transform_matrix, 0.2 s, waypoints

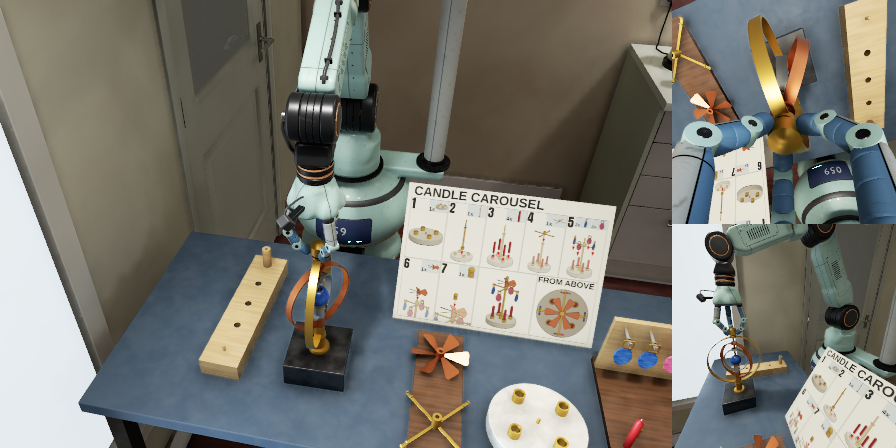R 497 16 1137, -1 2 -100, -77 -64 0, 23, tips 0 -18 146, 16 11 145, -18 9 146. Base. Camera 1247 172 1769, -79 -13 -60, -17 98 1
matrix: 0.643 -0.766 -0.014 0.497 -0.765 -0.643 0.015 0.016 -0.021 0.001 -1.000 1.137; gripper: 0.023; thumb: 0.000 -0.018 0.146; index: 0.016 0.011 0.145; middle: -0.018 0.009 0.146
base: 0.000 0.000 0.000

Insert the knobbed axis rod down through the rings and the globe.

matrix: 0.313 -0.950 -0.013 0.500 -0.950 -0.313 0.013 0.016 -0.017 0.008 -1.000 1.134; gripper: 0.007; thumb: -0.001 -0.005 0.140; index: -0.001 0.000 0.135; middle: 0.003 -0.003 0.134
